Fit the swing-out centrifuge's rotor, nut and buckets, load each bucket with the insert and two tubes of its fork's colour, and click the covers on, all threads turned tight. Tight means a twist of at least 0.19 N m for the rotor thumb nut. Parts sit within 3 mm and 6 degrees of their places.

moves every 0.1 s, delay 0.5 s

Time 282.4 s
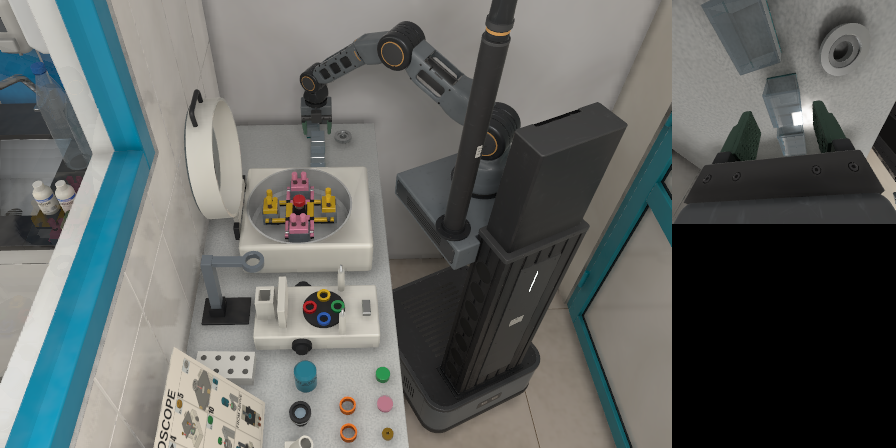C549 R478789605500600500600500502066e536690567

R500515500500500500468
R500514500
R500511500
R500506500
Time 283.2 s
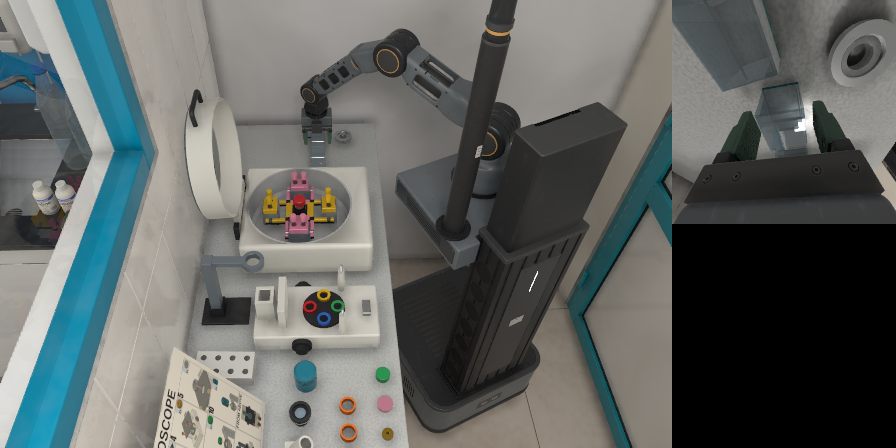C549 R478800604500600500600500502059e533697568

R500499500500500500490
hold
hold
hold
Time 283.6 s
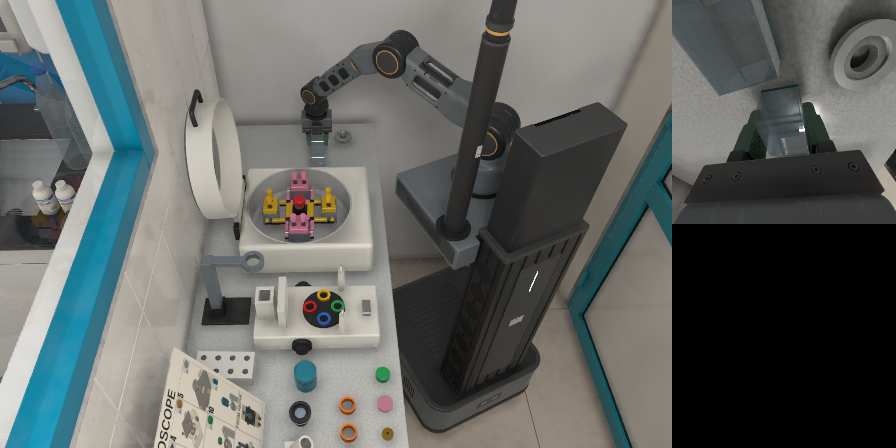C549 R478800604500600500600500502044e533697568

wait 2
R501491500
R500479500
R500464500
R500454498
R501445491
R503443481
R504450467
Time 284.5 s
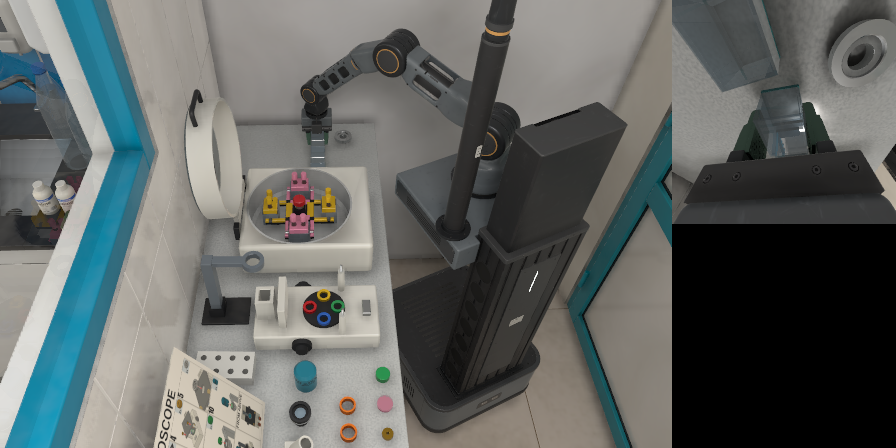C549 R478796604500600500600500502044e534694568

R506461454
R507473445
R508482440
R508487438
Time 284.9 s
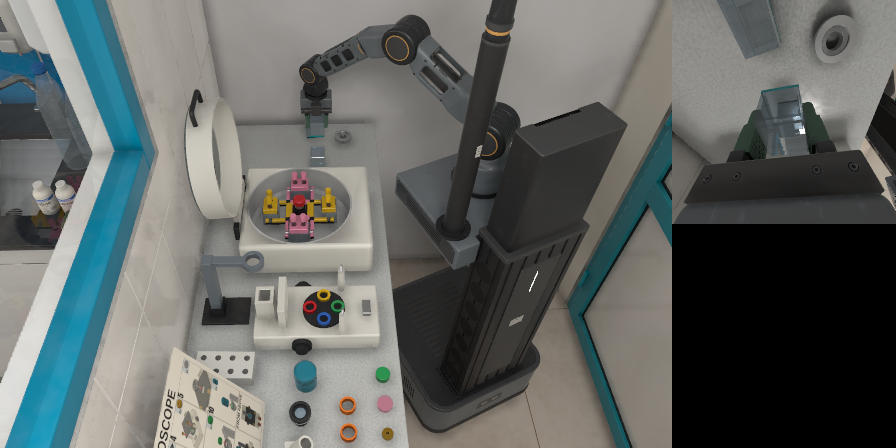C549 R478774600500600500600500502044e540681562

R508489437
R508490437
R508490437
R508490437
